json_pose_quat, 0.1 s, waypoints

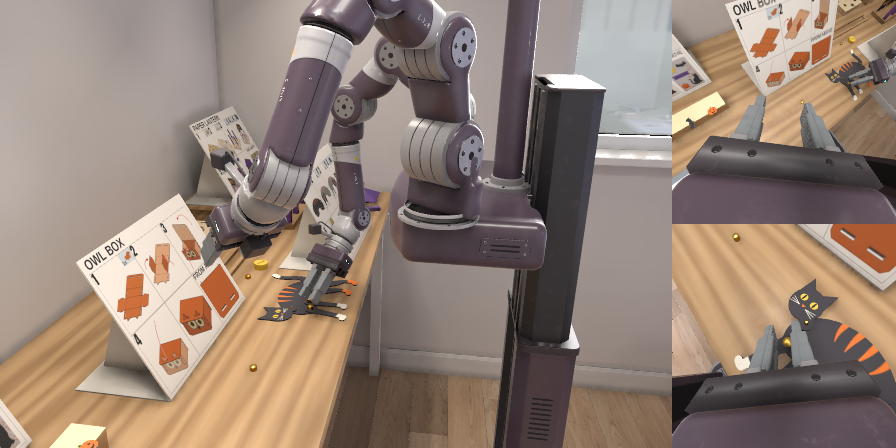R 349 -123 843, 36 63 -69, 87 -50 0, 22. L 371 327 1134, 53 -51 -67, -69 -72 0, 50. Base. Camera 52 1136 1478, 17 -93 -33, -98 -18 0
{"right": {"position": [0.349, -0.123, 0.843], "rotation": [0.196, -0.795, -0.461, -0.342], "gripper": 0.022}, "left": {"position": [0.371, 0.327, 1.134], "rotation": [0.153, 0.849, -0.339, 0.376], "gripper": 0.050}, "base": [0.000, 0.000, 0.000]}

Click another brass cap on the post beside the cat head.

{"right": {"position": [0.363, -0.042, 0.869], "rotation": [0.199, -0.792, -0.464, -0.344], "gripper": 0.033}, "left": {"position": [0.371, 0.327, 1.133], "rotation": [0.153, 0.849, -0.339, 0.377]}, "base": [-0.001, 0.001, 0.000]}
